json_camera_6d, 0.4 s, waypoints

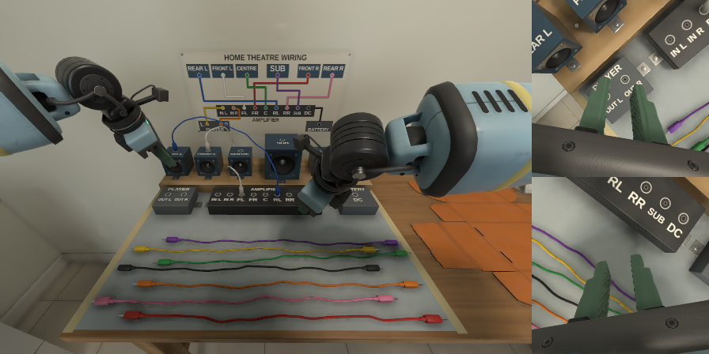R 96 62 441, -13 49 86, 66 -61 44, 23. L -251 -48 491, 19 51 84, 58 64 -51, 23. Base. Head 0 37. Camera 429, 0 -80 -60
{"right": {"position": [0.096, 0.062, 0.441], "rotation": [-0.742, -0.626, 0.240, 0.658, -0.608, 0.445], "gripper": 0.023}, "left": {"position": [-0.251, -0.048, 0.491], "rotation": [0.795, -0.581, 0.175, 0.577, 0.636, -0.513], "gripper": 0.023}, "base": [0.000, 0.000, 0.000], "head": [0.001, 0.641]}

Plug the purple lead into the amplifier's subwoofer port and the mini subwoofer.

{"right": {"position": [0.211, 0.080, 0.433], "rotation": [-0.904, -0.227, 0.363, 0.410, -0.702, 0.582], "gripper": 0.023}, "left": {"position": [-0.245, 0.039, 0.454], "rotation": [0.936, -0.183, 0.302, 0.339, 0.705, -0.624], "gripper": 0.023}, "base": [0.000, 0.000, 0.000], "head": [0.002, 0.641]}
